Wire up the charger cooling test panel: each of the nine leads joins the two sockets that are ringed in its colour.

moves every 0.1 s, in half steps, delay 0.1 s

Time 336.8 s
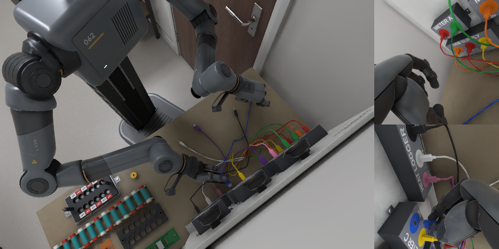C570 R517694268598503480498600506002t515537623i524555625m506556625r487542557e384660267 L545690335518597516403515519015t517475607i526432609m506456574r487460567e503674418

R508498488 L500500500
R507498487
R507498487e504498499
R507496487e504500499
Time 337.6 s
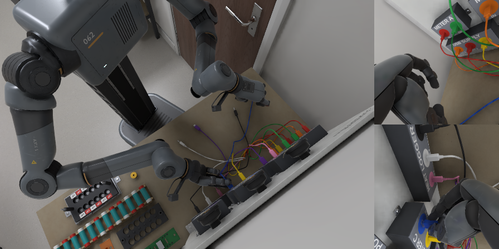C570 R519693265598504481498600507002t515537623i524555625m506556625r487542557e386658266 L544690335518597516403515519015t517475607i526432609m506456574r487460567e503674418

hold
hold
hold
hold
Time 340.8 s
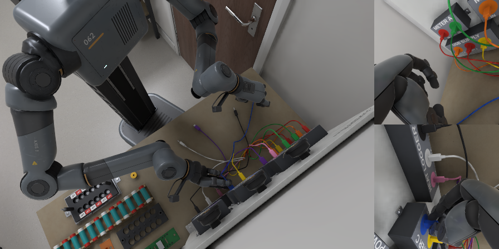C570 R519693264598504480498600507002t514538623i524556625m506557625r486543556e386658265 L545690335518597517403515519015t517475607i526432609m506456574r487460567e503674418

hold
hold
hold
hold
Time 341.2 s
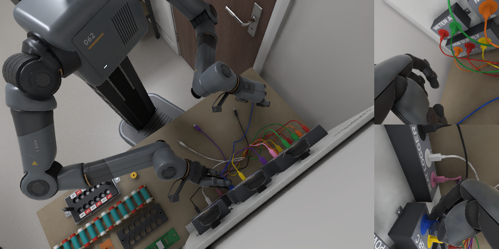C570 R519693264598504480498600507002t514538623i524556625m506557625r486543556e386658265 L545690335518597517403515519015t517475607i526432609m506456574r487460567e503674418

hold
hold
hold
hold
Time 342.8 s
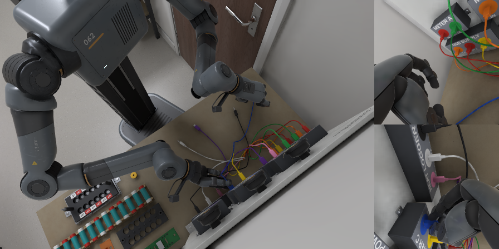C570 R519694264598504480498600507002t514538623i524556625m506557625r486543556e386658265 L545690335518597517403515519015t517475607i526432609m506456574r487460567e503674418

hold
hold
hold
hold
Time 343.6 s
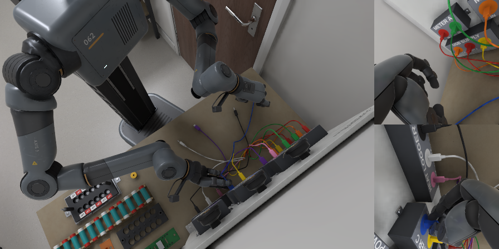C570 R519694264598504480498600507002t514538623i524556625m506557625r486543556e386658265 L545690335518597517403515519015t517475607i526432609m506456574r487460567e503674418

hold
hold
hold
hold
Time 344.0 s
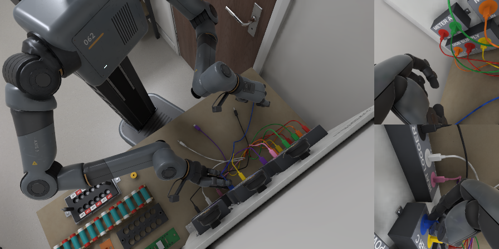C570 R519694264598504480498600507002t514538623i524556625m506557625r486543556e386658265 L545690335518597517403515519015t517475607i526432609m506456574r487460567e503674418

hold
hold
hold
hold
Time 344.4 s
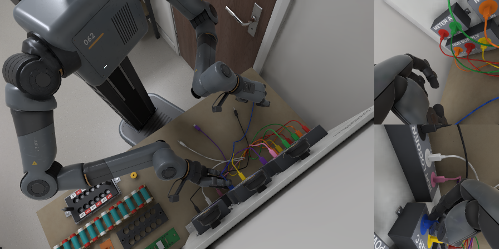C570 R519694264598504480498600507002t514538623i524556625m506557625r486543556e386658265 L545690335518597517403515519015t517475607i526432609m506456574r487460567e503674418

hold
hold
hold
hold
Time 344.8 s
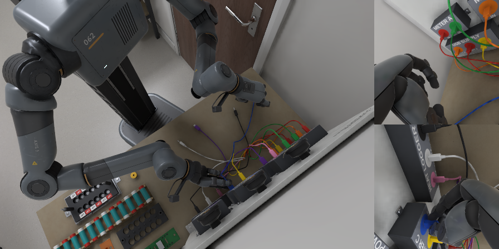C570 R519694264598504480498600507002t514538623i524556625m506557625r486543556e386658265 L545690335518597517403515519015t517475607i526432609m506456574r487460567e503674418

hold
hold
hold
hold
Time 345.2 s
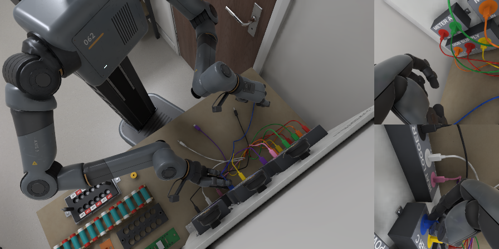C570 R519694264598504480498600507002t514538623i524556625m506557625r486543556e386658265 L545690335518597517403515519015t517475607i526432609m506456574r487460567e503674418

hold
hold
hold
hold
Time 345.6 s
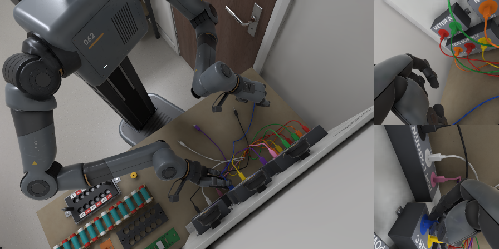C570 R519694264598504480498600507002t514538623i524556625m506557625r486543556e386658265 L545690335518597517403515519015t517475607i526432609m506456574r487460567e503674418

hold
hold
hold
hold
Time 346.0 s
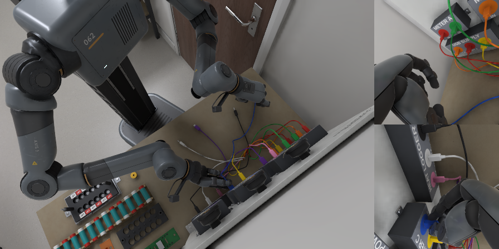C570 R519694264598504480498600507002t514538623i524556625m506557625r486543556e386658265 L545690335518597517403515519015t517475607i526432609m506456574r487460567e503674418

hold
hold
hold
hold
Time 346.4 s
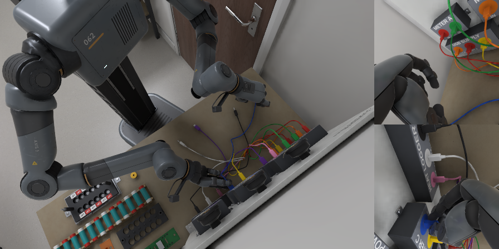C570 R519694264598504480498600507002t514538623i524556625m506557625r486543556e386658265 L545690335518597517403515519015t517475607i526432609m506456574r487460567e503674418

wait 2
Rm500473483 Lt500499500i500501500
Rt508538479i498480490m500480488r500499502 Lt500498500i500502500
R498500504500500500500t504514494i500496497m500496496r500497506 L501500504500498500500i500501500
Rt503492500i501510499m500508499r500499506 L503504510498496501500t500497499i500502499r500500499
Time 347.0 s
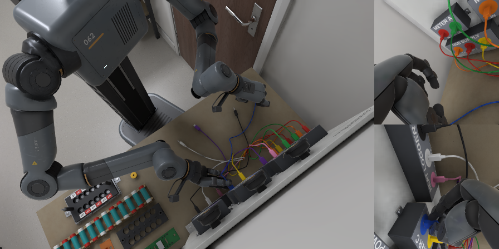C570 R519694264598504480498600507002t514538623i524556625m506557625r486543557e386658265 L545690335518597517403515519014t517475608i526433609m506456574r487460567e503674418

R494500502t502488501i501511500m500510500r500498507 L511518530494492502500t500499500i500500501r500501500e495502529
R488502502t502487501i501511500m500510500r500499505 L521532552491484505500t500501500r500500501
R475498504t500492500i500505500m500504500r500499504 L530546576487478506500i500499501r500500501
R459496507t500498500i500501500 L535556590485474507500
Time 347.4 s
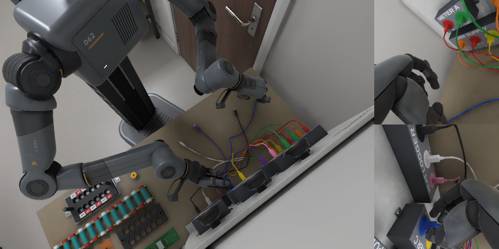C570 R518694264598504480498600507022t517528624i525567625m506567625r487540565e385658265 L547694341515598514402514512012t517473607i526433609m506456574r487460567e501675424

R444496513e446492509 L537558595485470507500
R440496517498496497500t500501500 L539560597482470506500
R451490528499486488500 L536562594484472505500e461498564
R469484542502472480500 L533564586487474506500e465496553
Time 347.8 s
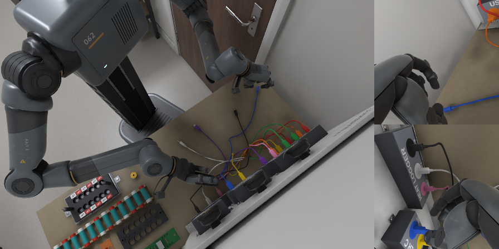C570 R507693267598503481498600506025t517526623i525568625m506568624r487540567e375656267 L555707361508600504401508489013t517474607i526433609m506456574r487460567e492677439

R491480553503460472500 L526558561491482505500
R506478556502454468500 L516552536494488502500
R509482544502464473500 L507536515
R507490525502478483500 L501518504
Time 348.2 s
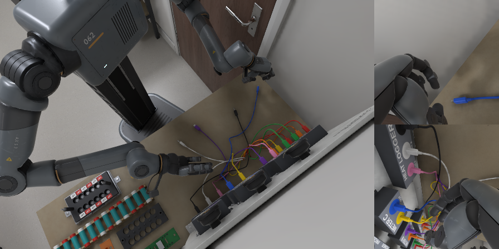C570 R504688279598484508515598509025t517526623i525568625m506568624r487540567e367651267 L561719375504600497403503475013t517474607i526433609m506456574r487460567e486676447

R503496513501488492500 L500506500500500500500
hold
hold
hold
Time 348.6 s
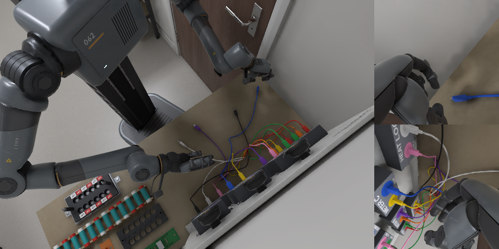C570 R505686283595476518522597512025t517526623i525568625m506568624r487540567e368650266 L561722375504600497404503474013t517474607i526433609m506456574r487460567e485677447

L497500500500492500500
L494500499500484500500
L492500496500472500500
L490500497500462500500
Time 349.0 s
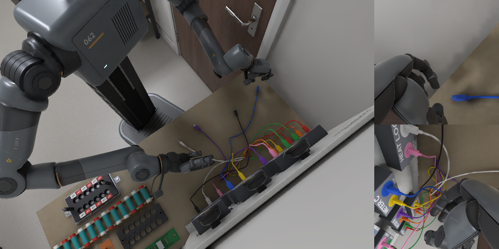C570 R505686282595476518522597512025t517526623i525568625m506568624r487540567e368650266 L560722375504600497406503466013t517474607i526433609m506456574r487460567e485678445

L488500497500458500500
L489500496501458502500e502514455
L493500498501468502500
L496500498502482499500
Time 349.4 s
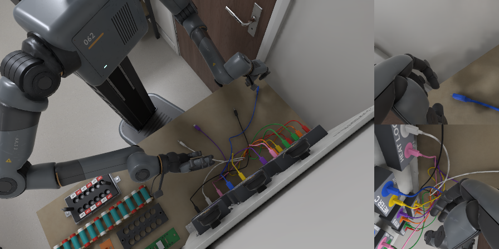C570 R505686282595476518522597512025t517526623i525568625m506568624r487540567e368650266 L558722374504600498421502439013t517474607i526433609m506456574r487460567e484682436

L497500500502492499500
hold
hold
hold
L505504496498512501500
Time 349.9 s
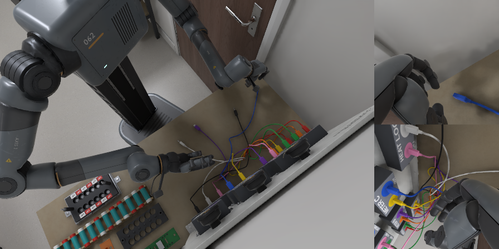C570 R505686282595476518522597512025t517526623i525568625m506568624r487540567e368650266 L557722374505600499424503435013t517474607i526433609m506456574r487460567e484682433

L509508493498526501500
L513512490499536498500
L513514487499542498500
L513514487497542500500
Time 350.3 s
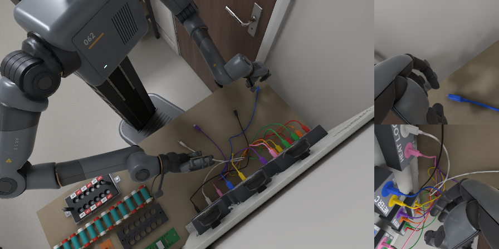C570 R505686282595476518522597512025t517526623i525568625m506568624r487540567e368650266 L559724373505600498415503448013t517474607i526433609m506456574r487460567e485681436

L513514487497540500500
L510520490498526501500
L509524493500512500500
L513516494
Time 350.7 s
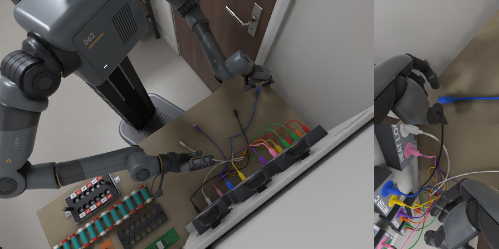C570 R505686282595476518522597512025t517526623i525568625m506568624r487540567e368650266 L562727370504600496404502473013t517474607i526433609m506456574r487460567e486679442

L516508498e513496497
L518502496
L514498499
L505490503498502501500
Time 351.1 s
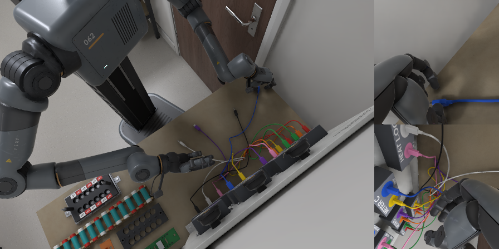C570 R505687282596476518522597512025t517526623i525568625m506568624r487540567e368650266 L565730369504600496403503475013t517474607i526433609m506456574r487460567e489678441

L496484508500506500500
L492482512500508500500
L492484512500506500500
L495490507
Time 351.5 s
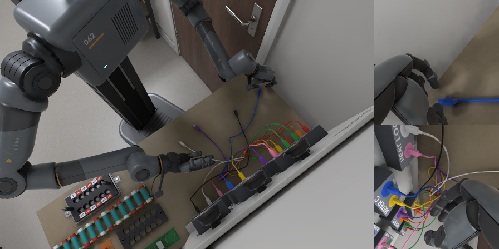C570 R505686282595476518522597512025t517526623i525568625m506568624r487540567e368650266 L565727370504600495402502478013t517474607i526433609m506456574r487460567e489677443

hold
hold
L500500500
L500500500500502500500t500498500i500502499
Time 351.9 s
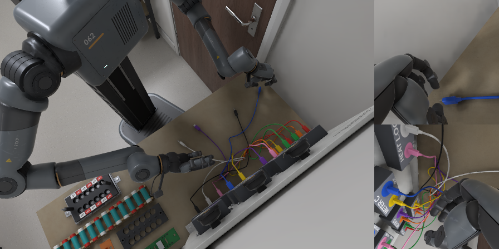C570 R505686282595476518522597512025t517526623i525568625m506568624r487540567e368650266 L564726371504600495402502479013t517474607i526433609m506456574r487460567e488677445

L499506498497506500500i500503499r500500499
L496512498493510501500i500501500
L496518498493510501500t501497499i500503499
L498522497494510499500t500500501i500500501
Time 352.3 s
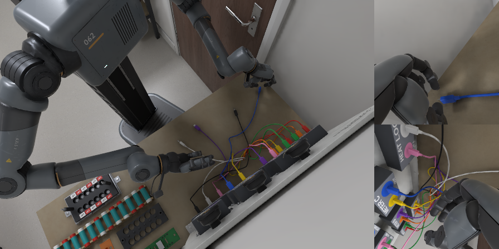C570 R505686282595476518522597512025t517526623i525568625m506568624r487540567e368650266 L564727371503600493401502483011t517473607i526435609m506456574r487460567e487676446

L499522498i500499500
L500514500t500501500
hold
L500502500
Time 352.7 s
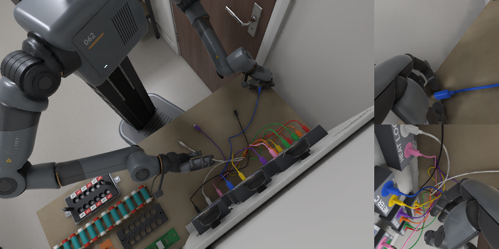C570 R505686282595476518522597512025t517526623i525568625m506568624r487540567e368650266 L564731370503599490401502488010t517472608i526435609m506456574r487460566e486676447

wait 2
Lt500498500i500502500
Lt500496500i500505500
hold
Li500505500
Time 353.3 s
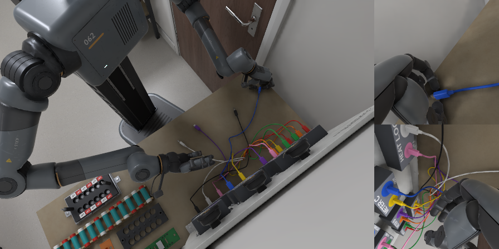C570 R505686282595476518522597512025t517526623i525568625m506568624r487540567e368650266 L564731370503599490401502487008t518471607i525437609m506456574r487460566e486676447

Lt500498500i500505500
Li500505500
Lt500498500i500505500
Lt500497500i500505500
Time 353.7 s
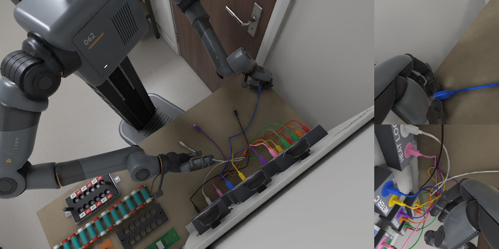C570 R505686282595476518522597512025t517526623i525568625m506568624r487540567e368650266 L564731370503599490401502487002t518467607i525443609m506456574r487460566e486676447

Lt500496500i500505500
Lt500499499i500501499
Lt501495497i500504496m500500498r500500498
Lt501491495i499508494m500500497r500500497
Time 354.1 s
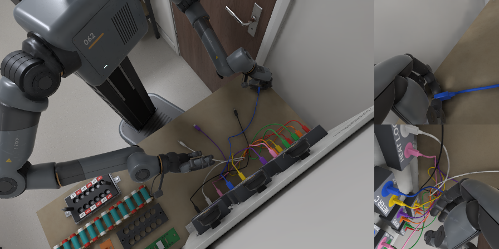C570 R505686282595476518522597512025t517526623i525568625m506568624r487540567e368650266 L564731370503599490401502487000t517466608i525446609m506456574r487460566e486676447

Lt501491496m500500497r500500497
Lt501490496i499510495m500500497r500500497
Lt502490496m500500497r500500497
Li499510494m500500497r500500497
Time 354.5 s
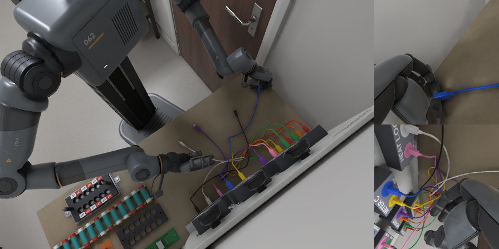C570 R505686282595476518522597512025t517526623i525568625m506568624r487540567e368650266 L564731370503599490401502487000t517465607i525446609m506456571r487460563e486676447

Lm500500497r500500497
hold
Lt502489495m500500497r500499498
L500496500
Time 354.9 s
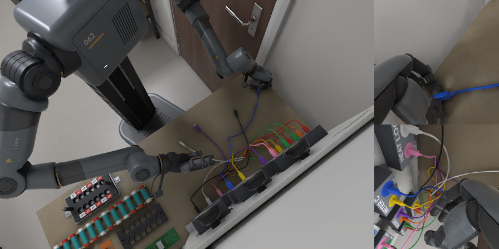C570 R505686282595476518522597512025t517526623i525568625m506568624r487540567e368650266 L564731370503599490401502487000t517466607i524447609m506456567r487460559e486676447

L500490500m500500497r500499498
L500478500
L499466498497502500500
L494452492496506498500m500499499r500498499e504488518
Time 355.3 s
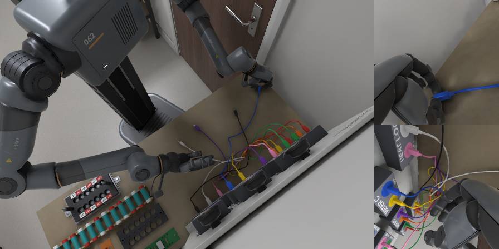C570 R505686282595476518522597512025t517526623i525568625m506568624r487540567e368650266 L564729370503599490401502487000t517465607i524447609m506456564r487459557e486676447

R500498503 L484446480491514495500e501486524
R497498515504498502500 L469446458480530488500
R492498532511494501500 L454450439471544482500
R486496557517488502500 L447452430467552480500
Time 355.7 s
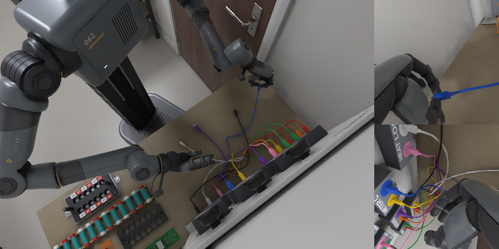C570 R505686284596477518521597513025t517526623i525568625m506568624r487540567e368650266 L560718365506598481400506499000t517465607i524447609m506455563r486457556e486674452

R482494578522484503500 L446456425465554479500
R480492587528482503500 L445458421463556476500e486486524
R480494587528482503500 L444458419461558477500e494490515
R484496566520486502500 L444458427461554477500e495498507
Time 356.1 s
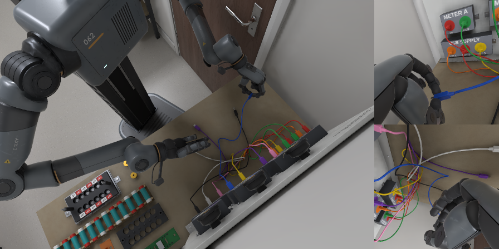C570 R501685299594475524517593531025t517526623i525568625m506568624r487540567e368647264 L549707348509589455410527534000t517465607i524447609m506455563r486457556e482671459

R489496544514490502500 L442456433461552477500e496504498
R495498522 L440456440461550477500e495510491
L440452443459548477500
R498500501500498500500 L441454445459546477500
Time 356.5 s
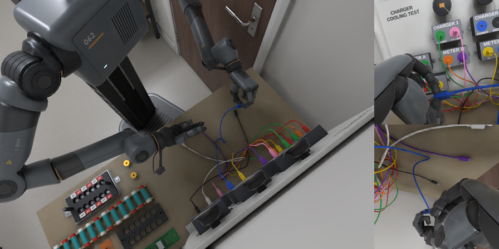C570 R498684310592473528513589543025t517526623i525568625m506568624r487540567e369646264 L536697333501572430434553554000t517465607i525447609m506455563r486457556e481671459

L444454445459546477500
L445456447461544477500e526514456
L450462450465540479500
L464472465476530486500
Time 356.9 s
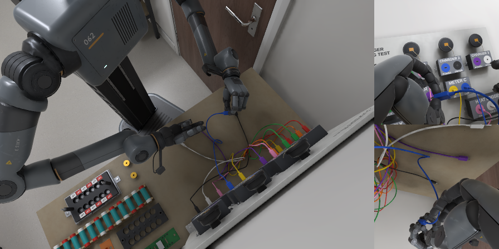C570 R498684310592473529513589543025t517526623i525568625m506568624r487540567e369646263 L523686320486550414465578551000t517465607i524447609m506455563r486457556e485674452

L478482479485518491500
R500500500 L491492492492508496500
hold
hold
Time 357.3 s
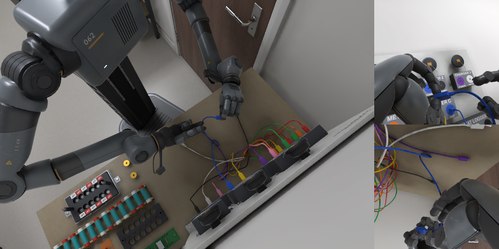C570 R498684310592473529513589543025t517526623i525568625m506568624r487540567e369646263 L517681315476540411479587545000t517465607i525447609m506455563r486457556e489675446

L500500500
R503500500
R507502502502494499500
R514504502503486498500
R527506502502478496500
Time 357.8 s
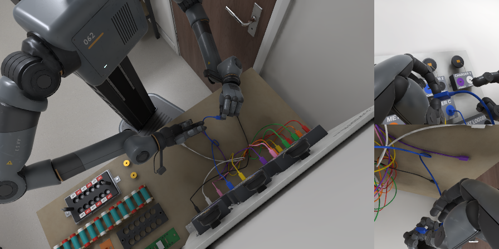C570 R499685310591472530513589543025t517526623i525568625m506568624r487540567e371645262 L517681315476539411479587544000t517465607i525447609m506455563r486457556e489675446

R538504506502476496500
R541498513503482498500
R539490523502490499500
R530486525500496500500
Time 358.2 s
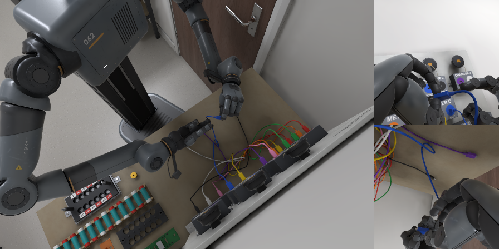C570 R506685313585469543508588547025t517526623i525568625m506568624r487540567e385639256 L517682315476539411478587545000t517465607i525447609m506455563r486457556e489675446

R523486520
R516492513
R511496507
Lt503489495
